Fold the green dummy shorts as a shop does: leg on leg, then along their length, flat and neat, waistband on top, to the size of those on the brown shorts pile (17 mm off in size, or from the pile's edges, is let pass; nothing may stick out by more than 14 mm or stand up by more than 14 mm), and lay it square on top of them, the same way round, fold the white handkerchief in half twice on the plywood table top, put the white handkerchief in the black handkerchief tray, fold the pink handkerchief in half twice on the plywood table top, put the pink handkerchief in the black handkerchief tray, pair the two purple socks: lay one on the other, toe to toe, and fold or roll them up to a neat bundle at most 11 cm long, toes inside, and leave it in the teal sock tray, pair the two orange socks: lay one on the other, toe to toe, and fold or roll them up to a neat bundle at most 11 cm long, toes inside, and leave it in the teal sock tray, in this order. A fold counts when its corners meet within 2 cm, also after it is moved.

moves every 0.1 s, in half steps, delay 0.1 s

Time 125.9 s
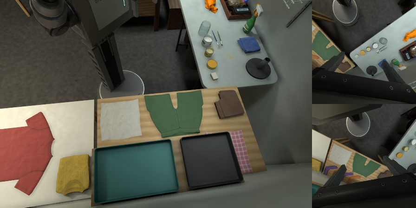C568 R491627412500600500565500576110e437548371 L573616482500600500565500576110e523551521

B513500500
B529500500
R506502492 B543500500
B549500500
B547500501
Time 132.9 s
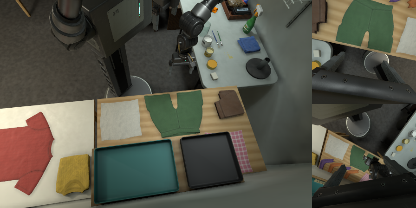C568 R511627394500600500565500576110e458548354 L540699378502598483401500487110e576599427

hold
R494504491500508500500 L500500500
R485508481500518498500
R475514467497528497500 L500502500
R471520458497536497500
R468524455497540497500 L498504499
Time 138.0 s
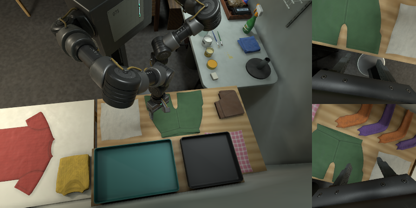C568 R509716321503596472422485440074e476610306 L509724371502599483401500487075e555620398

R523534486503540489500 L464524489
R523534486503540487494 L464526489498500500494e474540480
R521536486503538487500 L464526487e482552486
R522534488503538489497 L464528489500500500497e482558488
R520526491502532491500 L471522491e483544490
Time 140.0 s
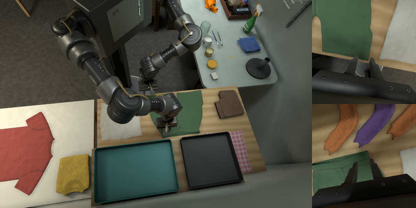C568 R522744305502598481401500487034e475638302 L495745364502599487401500487033e544649393

R505558486e495560505 L501552498e493554514
R504550491e494554508 L499544496e495548514
R499538494 L500534498e497540513
R502518500 L500516500e498524509
R500506502
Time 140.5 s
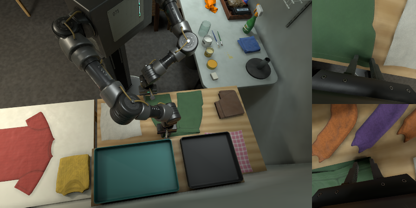C568 R523757302502599483401500487034e475650304 L495757363501599488401500487033e543661396

hold
hold
hold
R500504498 L500504500
R500506500 L500508500
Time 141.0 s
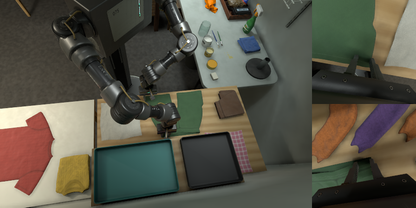C568 R523758302502598483401500487034e475650305 L495757363501599488401500487033e543663397

R500506500
hold
hold
R502504500500500500496 L502502500500500500496
R504504501500500500490 L504502501500500500490
R506504500 L506502500
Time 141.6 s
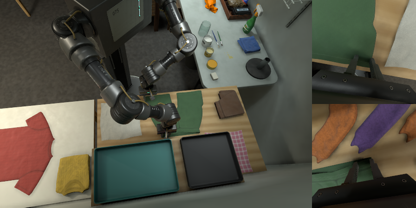C568 R523758302502598483401500487034e475651305 L495758363502599488401500487033e543663397

R507504502500500500490 L509502502500500500490
R506504500 L506504500500500500496
R506504500500500500495 L506504500500500500494
R506504500 L506502500
R507504502500500500495 L507502502500500500495
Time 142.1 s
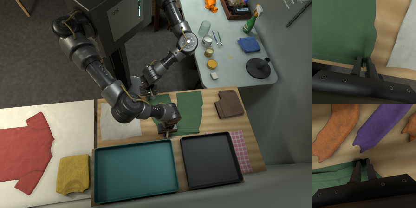C568 R525758302503598483401500487016e476651306 L496758363502599488401500487015e544663397

R507504502 L509504502
R507504502500500500497 L507504502500500500497
R506504500 L506502500
R508504500 L506504500
hold
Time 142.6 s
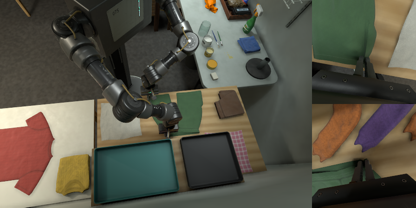C568 R526758302503598483401500487009e477651307 L498758364502599488401500487006e545663398

L504502501
hold
hold
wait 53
R502498500498500500500 L504492501500500502500
R504490501497500503500 L506478500499500504500
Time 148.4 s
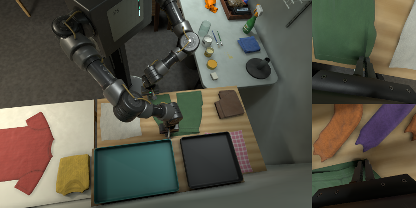C568 R527758302502598483401500487009e478651307 L498758364502599488401500487006e545663398

R506480500495500503500 L511460501495500505500
R509472502492500502500 L515446502495500505500
R511470501492500502500 L517442504496502507500
R511470503493500504500 L522444505496502507500
R513472501493502504500 L524448504494500508500
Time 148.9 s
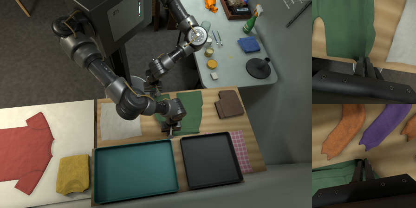C568 R529752302500598478401497487009e480648308 L502747364497599484401495488006e553656401

R515472502492502502500 L528448503494500508500
R516474504492500502500 L532450504496500507500
R517476504493500504500 L534452506496500507500
R519476503491500504500 L539456507496500507495
R523478502491500504500 L543458507494502508500
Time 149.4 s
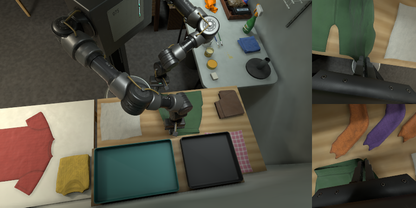C568 R533746303497596472401493488009e485644312 L510734365490597480401488488006e565648408

R524482504491500504500 L545464507494502508500
R524484504493500504500 L545468507494500510500
R524484504492500502500 L548472508494500510500
R526486504490500502500 L550472508494500508500e542482557
R528488503491500504500 L553476507494502508500e537482556
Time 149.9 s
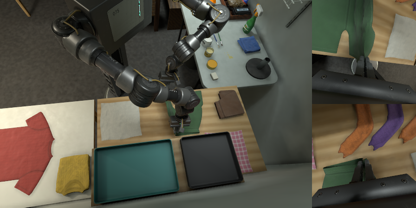C568 R539741304494593465401490488009e492643320 L521725367483595475403480490004e577643421

R528490505493502504500 L553480507496500507500
R524492504492502502500 L548486508496500507500
R517494502494500501500 L534490506
R510498499 L519496503499500502500
hold
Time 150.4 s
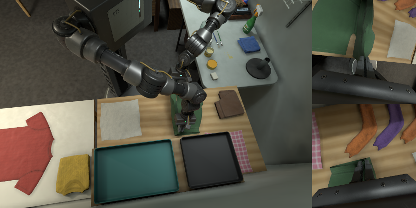C568 R545739305491591460401486490009e498645331 L533722368478593472404475491004e585640433

hold
hold
hold
hold
hold
